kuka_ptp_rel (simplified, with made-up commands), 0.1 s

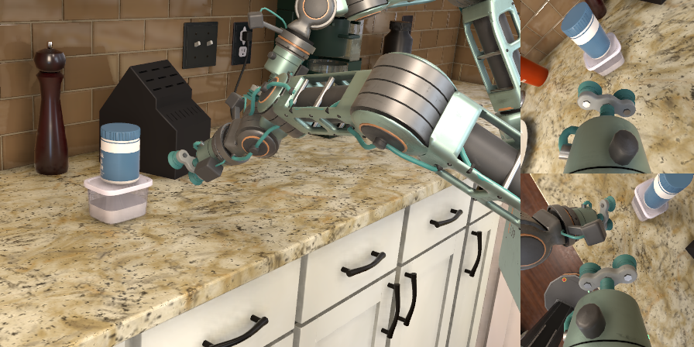R joints 156 7 39 91 33 -40 136, 589 -79 1226, 43 15 -89, 66 -73 19, 40. L joints 122 12 60 87 30 10 90, 702 -34 1112, 72 -44 -54, -69 -34 -64, 40. Torso joints 647. Camera 445 1093 1475, 11 -95 -30, -99 -13 7

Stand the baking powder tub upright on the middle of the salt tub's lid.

END
